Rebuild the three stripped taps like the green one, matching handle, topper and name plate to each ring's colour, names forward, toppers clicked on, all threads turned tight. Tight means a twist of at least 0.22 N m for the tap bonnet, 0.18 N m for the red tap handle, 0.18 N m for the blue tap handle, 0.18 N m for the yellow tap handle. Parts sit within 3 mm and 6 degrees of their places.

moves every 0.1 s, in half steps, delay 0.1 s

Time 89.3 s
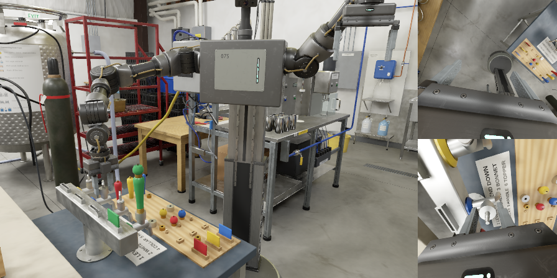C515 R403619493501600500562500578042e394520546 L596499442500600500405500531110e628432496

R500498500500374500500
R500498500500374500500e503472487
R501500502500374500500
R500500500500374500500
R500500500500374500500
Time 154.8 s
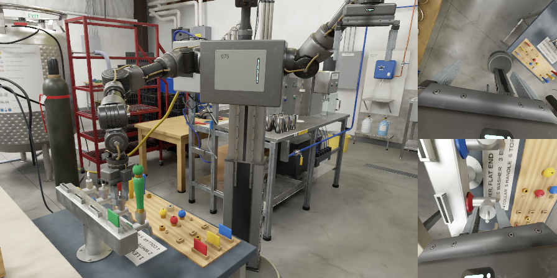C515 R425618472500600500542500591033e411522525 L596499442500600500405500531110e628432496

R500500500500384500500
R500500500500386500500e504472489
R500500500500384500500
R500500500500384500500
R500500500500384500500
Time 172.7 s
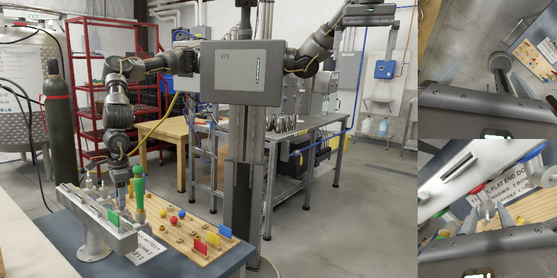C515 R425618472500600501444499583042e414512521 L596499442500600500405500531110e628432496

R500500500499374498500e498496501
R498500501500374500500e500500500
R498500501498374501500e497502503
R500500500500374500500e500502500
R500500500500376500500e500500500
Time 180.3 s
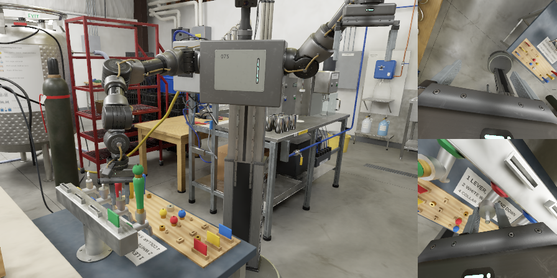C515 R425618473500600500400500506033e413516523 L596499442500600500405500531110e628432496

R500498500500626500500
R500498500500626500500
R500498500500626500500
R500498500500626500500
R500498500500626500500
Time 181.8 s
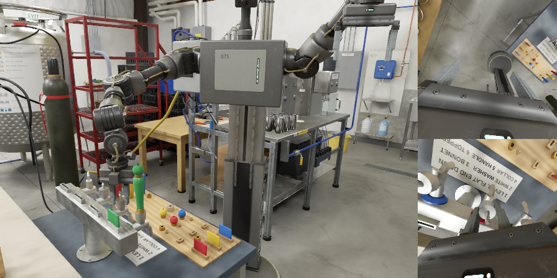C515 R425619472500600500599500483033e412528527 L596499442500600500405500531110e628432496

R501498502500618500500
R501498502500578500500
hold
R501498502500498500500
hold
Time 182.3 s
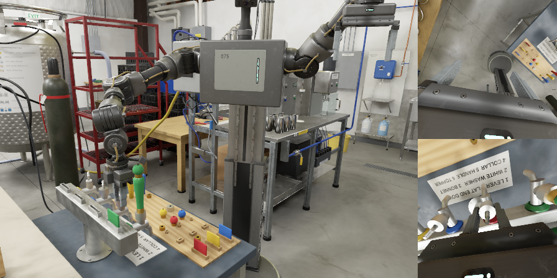C515 R425619472500600500568500427033e412529527 L596499442500600500405500531110e628432496

hold
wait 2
R500498500500500500510
R500498500500492500500
R500498500500456500500
R500498500500414500500
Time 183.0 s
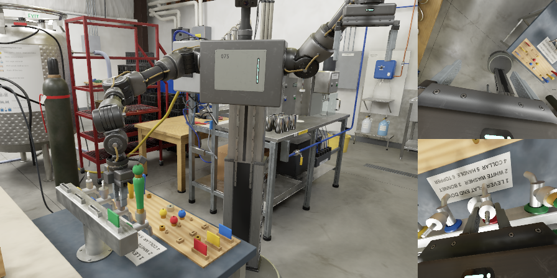C515 R425619472500600500573500431039e412529527 L596499442500600500405500531110e628432496

R500500500500392500500
R500500500500394500460
R500500500500432500460
R500500500500472500460
hold
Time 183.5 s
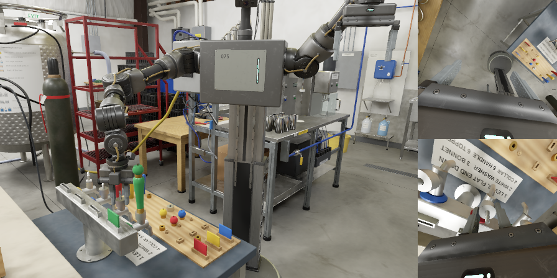C515 R425619472500600500600500499033e412526526 L596499442500600500405500531110e628432496

R500500500500506500500
R500500500500544500500e500502503
R501500502500586500500
R501500502500608500500
R501500502500606500500
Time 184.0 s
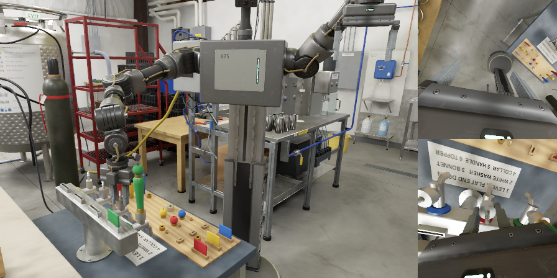C515 R425619472500600500589500454033e412528527 L596499442500600500405500531110e628432496

R501500502500572500500
hold
R500500500500506500500
hold
hold
R500500500500502500510
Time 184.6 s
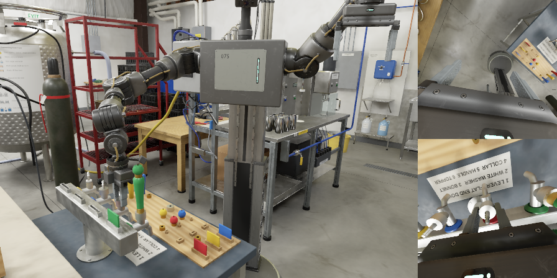C515 R425619472500600500570500429033e412530528 L596499442500600500405500531110e628432496

hold
hold
hold
R500488500500498500500
R500466500500496500500e489474499
R502452506500482500504e480454501
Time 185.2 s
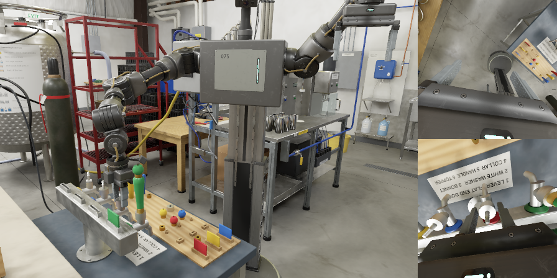C515 R425618472500600500570500428043e412530528 L596499442500600500405500531110e628432496

R510454518500460500500e474440503
R523474541500438500500e469452515
R538500572500422500500e461478534
R549522594500412500500e463502540
R551534603502406499500e469512541
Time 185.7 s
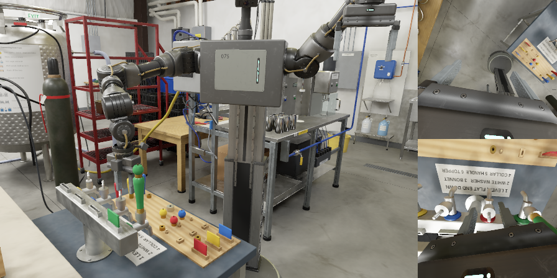C515 R429610480500600500592500462047e405519531 L596499442500600500405500531110e628432496

R553542606502404499500e478518533
R554546601502404499500
R554550601500402500500
R551554598500402500500
R548560597500402500500
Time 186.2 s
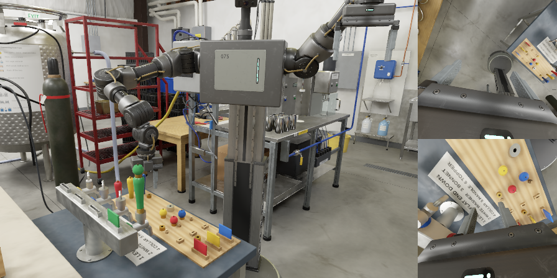C515 R444622509500600499585501553047e399527540 L596499442500600500405500531110e628432496

R546564594502402499500
R543568594502402499500
R542572590500404500500
R535574577500410500500
R526568554500424500500
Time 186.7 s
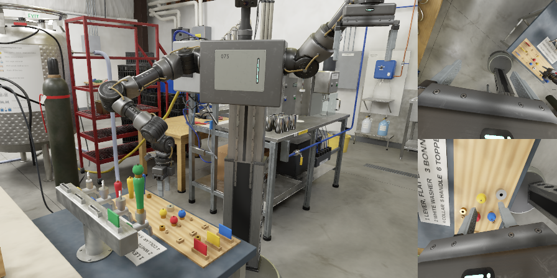C515 R454638531500600500523500597047e402538545 L596499442500600500405500531110e628432496

R514554530500446500500
R504538512500470500500
R500524503500488500500
hold
hold
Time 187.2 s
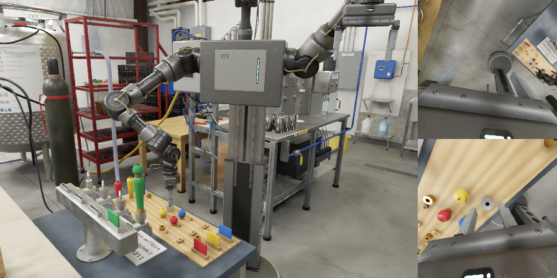C515 R457651539500600500481500598047e405547548 L596499442500600500405500531110e628432496

hold
hold
hold
R500524500
R500546500
R500548500
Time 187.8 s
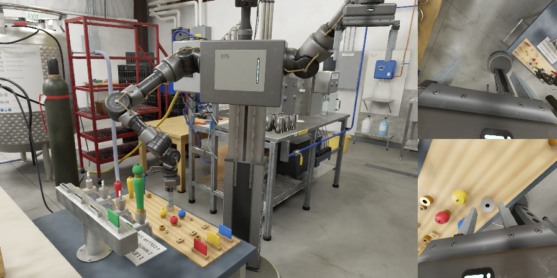C515 R458654539500600500481500598047e405548548 L596499442500600500405500531110e628432496

R500536500
R500520500
hold
R500500500
R500500500500498500460
R500500500500498500460
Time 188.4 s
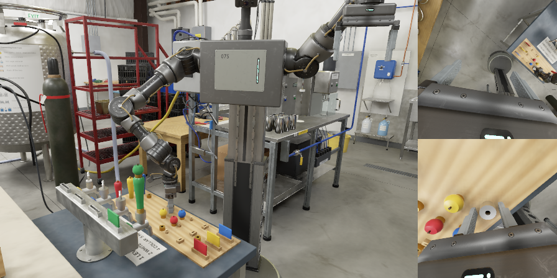C515 R458661539500600500481500598047e408553549 L596499442500600500405500531110e628432496

R500500500500500500460
R500500500500500500466
hold
hold
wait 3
R497476500500488500500e491480489
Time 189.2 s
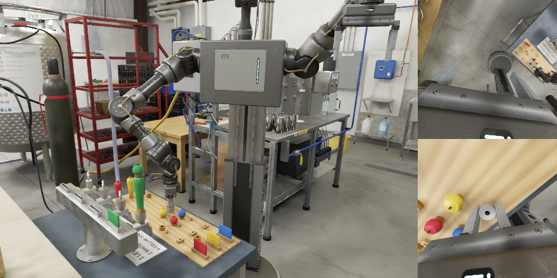C515 R458661539500600500480500598033e408553549 L596499442500600500405500531110e628432496

R490450498500470500500e479458484
R467424491500448500500e463432486
R445410486500432500500e451414496
R425404478500420500500e442400508
R416404476500416500500e442396521
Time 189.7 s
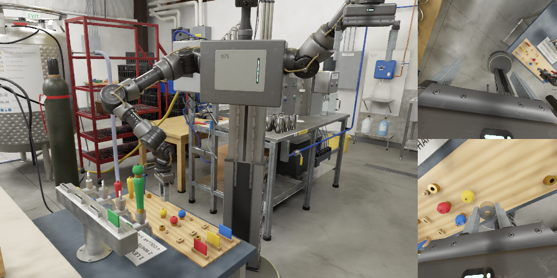C515 R447642536500600500437500578033e398535548 L596499442500600500405500531110e628432496

R410408475502416499500
R409412474501414502500e453416546
R406416471501412502500e456430559
R402420469500408500500e464432558
R397424468500404500500e472428548
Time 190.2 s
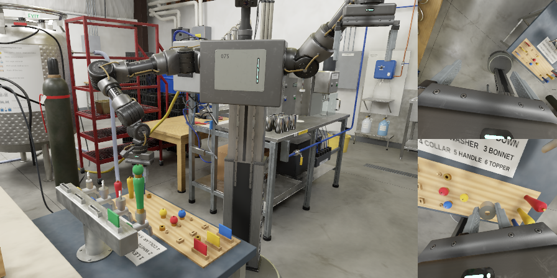C515 R426621529500600500402500519033e387517557 L596499442500600500405500531110e629432496

R395432467500404500500
R390438463500400500500
R389444462500398500500
R389450462500398503500e494476515
R394460462500402503500
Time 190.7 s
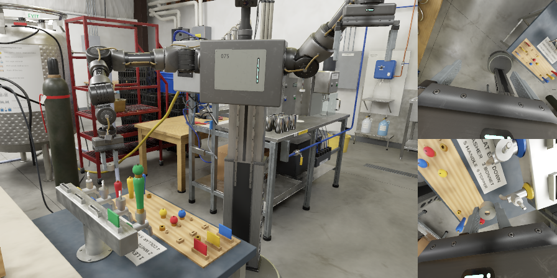C515 R398605520501600500423501436033e382501568 L596499442500600500405500531110e629432496

R415482472501418502500
R437502477500434500500
R467518488500456500500
R488522495498474501500
R498516501
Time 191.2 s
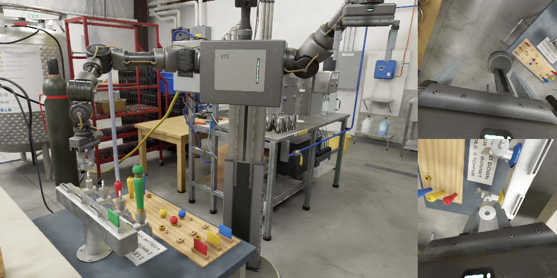C515 R381603514501600500471501404033e383500565 L596499442500600500405500531110e628432496

R501506502498496501500
hold
hold
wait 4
R500500500
R500502500
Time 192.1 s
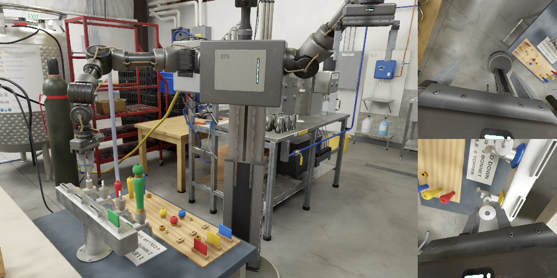C515 R381605514500600500474500403033e383501565 L596499442500600500405500531110e628432496

R500506500
R500508500
R500510500
R502510499
R502510499
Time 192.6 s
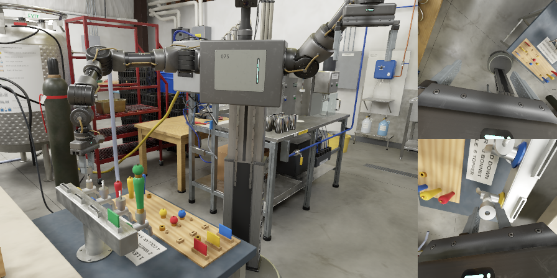C515 R381607514500600500474500403033e383502564 L596499442500600500405500531110e628432496

R500510500
R500510500
R501512502
R501512502
R500510500
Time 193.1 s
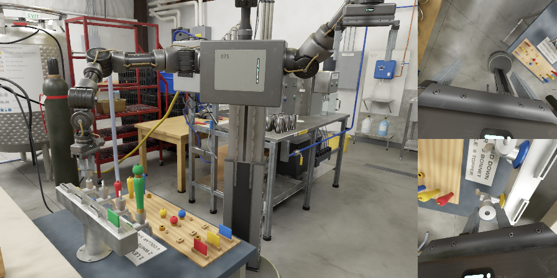C515 R381610514500600500474500403033e383504563 L596499442500600500405500531110e628432496

R502510499
R503510497
R503510497
R502510499
R498510501
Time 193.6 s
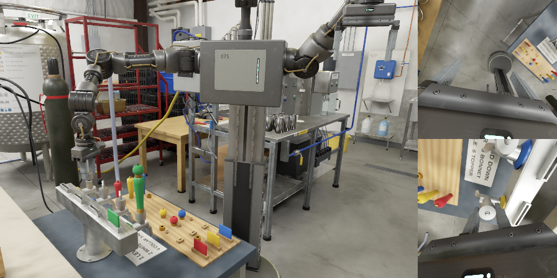C515 R382613513500600500474500403033e384505562 L596499442500600500405500531110e628432496

R497510503
R498510504
R500510503
R500510500
R500510500
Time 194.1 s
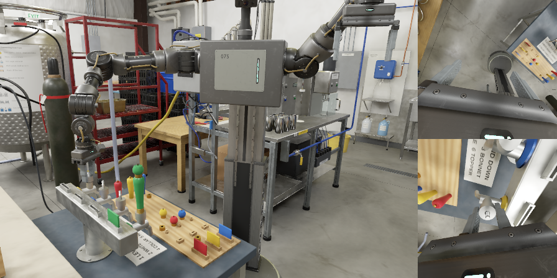C515 R381616514500600500474500403033e384507562 L596499442500600500405500531110e628432496

R500510500
R500510500
R500508500
R500504500
R500500500
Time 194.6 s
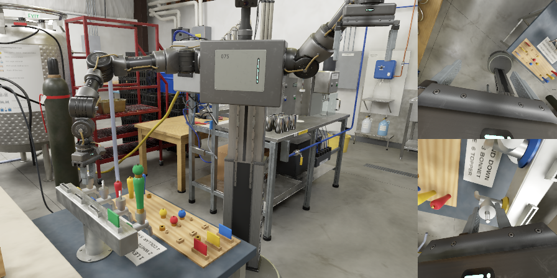C515 R381618514500600500474500403033e384508561 L596499442500600500405500531110e628432496

hold
hold
hold
hold
hold
R500500500500548500500
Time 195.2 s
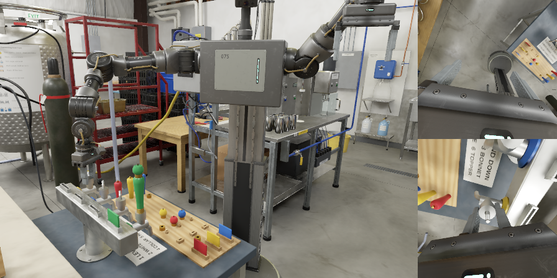C515 R381618514500600500474500403033e384508561 L596499442500600500405500531110e628432496

R500500500500598500500
R500500500500622500500
R499500498500624500500
R499500498500622500500
R499500498500622500500
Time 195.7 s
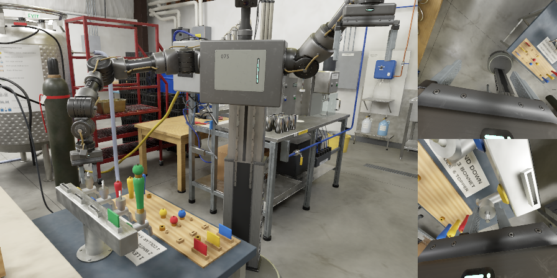C515 R381618514500600500409500458033e384512563 L596499442500600500405500531110e628432496

R499500498500622500500
R499500498498624501500e499510506
R499500498498622501500
R499500498500624500500
R499500498500624500500
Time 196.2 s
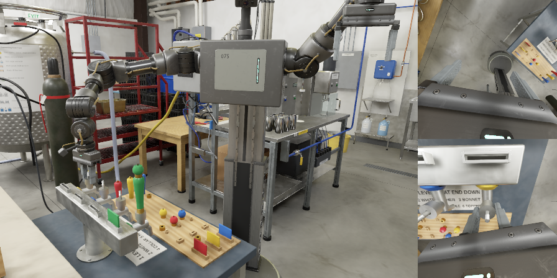C515 R382618514500600500428500569033e384517566 L596499442500600500405500531110e628432496

R499500498498624501500
R499500498498624501500
R497500500500624500500
R497500500500622500500e501510504
R497500500500622500500
